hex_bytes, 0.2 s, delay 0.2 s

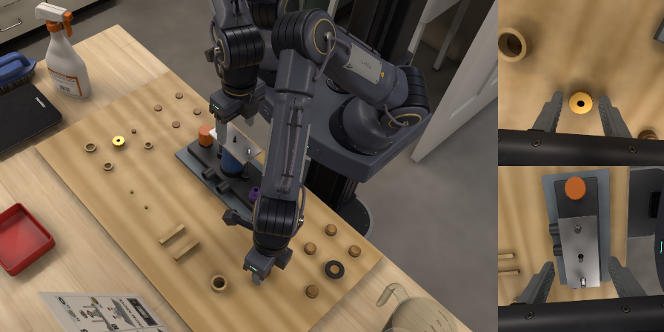R 25 826 699, 0 100 0, 73 0 68, 69. L 96 982 448, 0 100 0, 54 0 84, 46. Base. Camera 1014, 5 81 59, 100 -6 0

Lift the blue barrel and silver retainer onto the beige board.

8028069817F88048016077D68586848028028678E9800800800
